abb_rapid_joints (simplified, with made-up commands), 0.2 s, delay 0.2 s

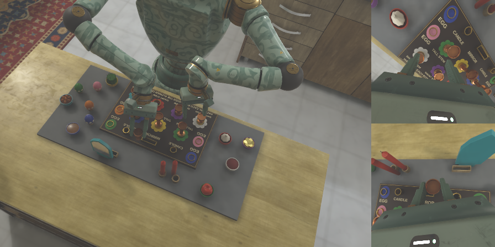R joints 102 7 -109 91 -155 73 68, 596 54 103, 62 17 -77, 26 -97 -1, 34. L joints 98 51 -94 129 107 -110 -31, 439 211 122, 17 11 -98, 56 -83 0, 65. Torso joints 224. Base. Camera 1069 329 1096, -50 -12 -86, -37 92 9
T_ROB_R: MoveAbsJ [102.1,6.6,-109.2,91.3,-154.9,73.4,67.8], v10, fine, tool0;
T_ROB_R: g_MoveTo 34.4;
T_ROB_L: MoveAbsJ [97.8,50.7,-94.2,129.3,106.7,-109.6,-31.1], v10, fine, tool0;
T_ROB_L: g_MoveTo 65.2;
Set_torso [224.3];
Set_base [0.0,0.0,0.0];

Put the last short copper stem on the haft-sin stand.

T_ROB_R: MoveAbsJ [111.8,7.0,-112.3,112.9,-157.0,85.4,80.1], v500, fine, tool0;
T_ROB_R: g_MoveTo 31.4;
T_ROB_L: MoveAbsJ [93.7,63.3,-86.6,118.9,109.3,-103.6,-71.4], v300, fine, tool0;
